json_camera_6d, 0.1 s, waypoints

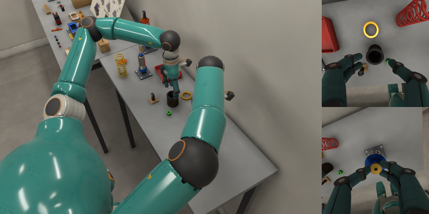R 145 55 858, 6 66 75, 21 72 -66, 18, tips 0 -18 145, 12 18 146, -12 16 146. L 46 -70 1050, 7 66 75, 30 70 -64, 59, tips 0 39 145, 12 -38 147, -12 -38 147. Base. Camera 826, -7 -66 -75
{"right": {"position": [0.145, 0.055, 0.858], "rotation": [0.976, -0.197, 0.097, 0.212, 0.722, -0.658], "gripper": 0.018, "thumb": [0.000, -0.018, 0.145], "index": [0.012, 0.018, 0.146], "middle": [-0.012, 0.016, 0.146]}, "left": {"position": [0.046, -0.070, 1.050], "rotation": [0.950, -0.270, 0.155, 0.305, 0.703, -0.643], "gripper": 0.059, "thumb": [0.000, 0.039, 0.145], "index": [0.012, -0.038, 0.147], "middle": [-0.012, -0.038, 0.147]}, "base": [0.000, 0.000, 0.000]}

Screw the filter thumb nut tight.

{"right": {"position": [0.145, 0.054, 0.858], "rotation": [0.976, -0.197, 0.092, 0.208, 0.725, -0.657], "gripper": 0.004, "thumb": [0.000, -0.014, 0.143], "index": [0.012, 0.014, 0.145], "middle": [-0.012, 0.014, 0.145]}, "left": {"position": [0.047, -0.070, 1.051], "rotation": [0.950, -0.271, 0.155, 0.305, 0.703, -0.643], "gripper": 0.060, "thumb": [0.000, 0.040, 0.145], "index": [0.012, -0.038, 0.147], "middle": [-0.012, -0.039, 0.147]}, "base": [0.000, 0.000, 0.000]}
